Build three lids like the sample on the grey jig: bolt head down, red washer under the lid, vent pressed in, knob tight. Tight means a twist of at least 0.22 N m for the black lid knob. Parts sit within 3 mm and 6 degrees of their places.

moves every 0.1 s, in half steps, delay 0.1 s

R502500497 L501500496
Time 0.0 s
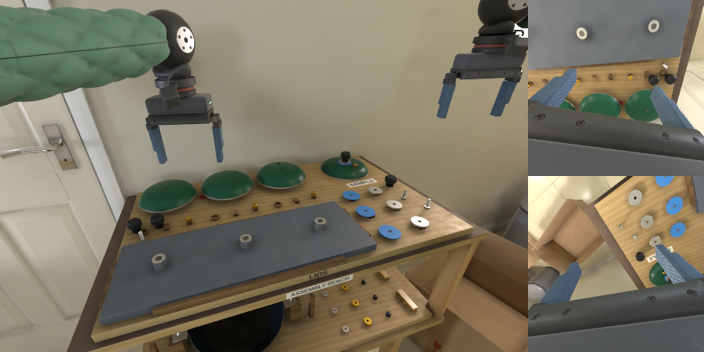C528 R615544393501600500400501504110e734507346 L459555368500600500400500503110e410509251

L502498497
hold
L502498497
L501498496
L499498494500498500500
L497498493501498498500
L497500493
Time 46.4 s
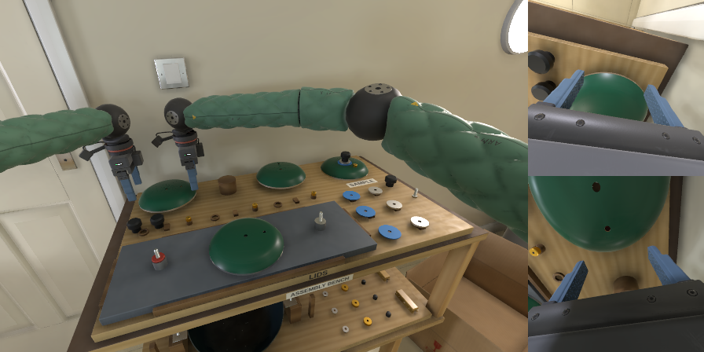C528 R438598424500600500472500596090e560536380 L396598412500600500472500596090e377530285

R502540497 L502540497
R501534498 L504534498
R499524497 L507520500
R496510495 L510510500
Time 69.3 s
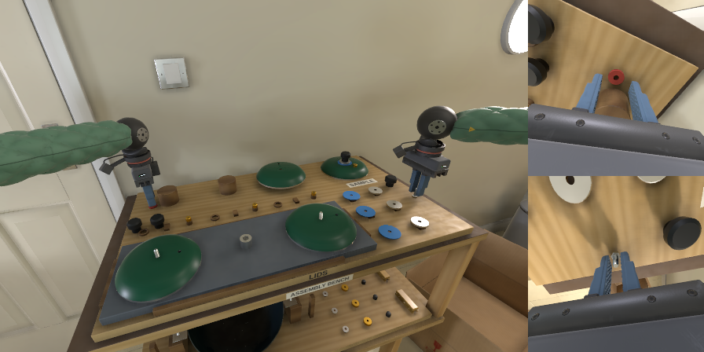C528 R611608411500600500472500596006e717547338 L406607411500600500456500590041e378532288

R501496498
R499478497
R493458495502498501500
R477440487502496501500
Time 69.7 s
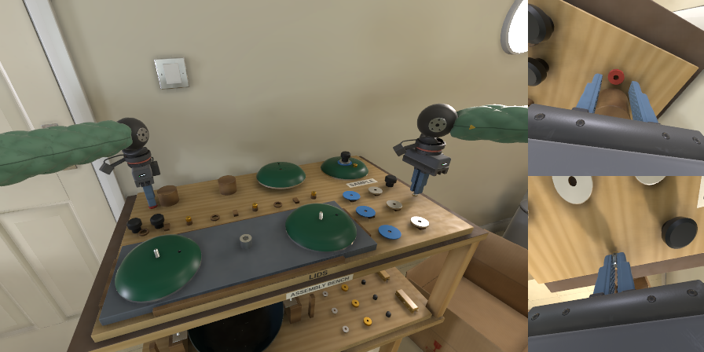C528 R610604411500600500472500596006e716546339 L406607411500600500456500590041e378532288

R457434478500496500500
R431438470500496500500e452462549
R414450463498494499500e439458560
R402462459500494500500e430462566
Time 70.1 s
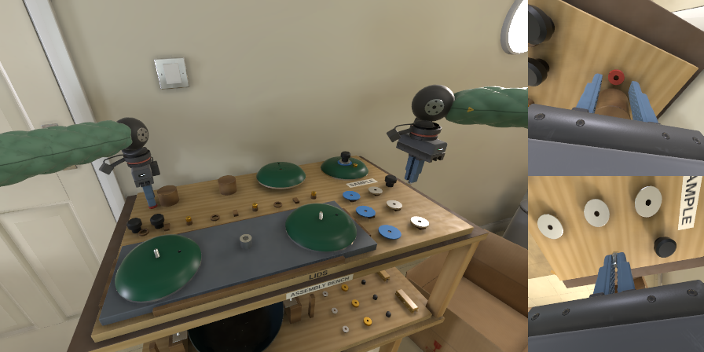C528 R595591404501600500468500595006e710540345 L406607411500600500456500590041e378532288

R397472456499494502500e425464567 L503496499
R395482455499494502500e423468566
R397486456499494502500e415472568
R395490455500494500500e407474569
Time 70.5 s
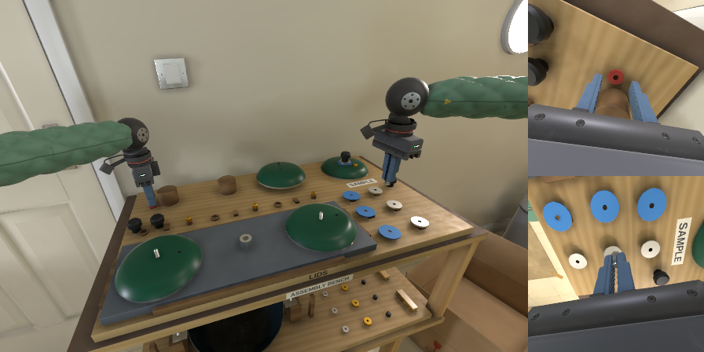C528 R572587395500600500464500593006e696532357 L406607411500600500456500590041e378532288

R398494454500494500500e407476565
R395494455499494502500e398476564
R395494455501494503500e396478560
R395494455e391478556
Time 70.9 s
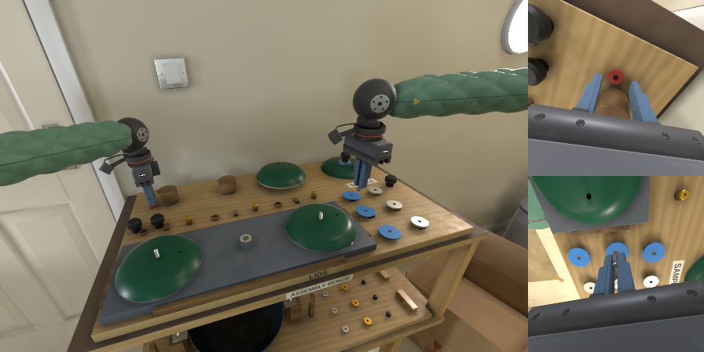C528 R553587388500600500460500592006e679526368 L406607411500600500456500590041e378532288

R393496454500494500500e385480555
R397494456499494502500e381484550
R395496455499494502500e381488547
R396496453501494503500e378488540
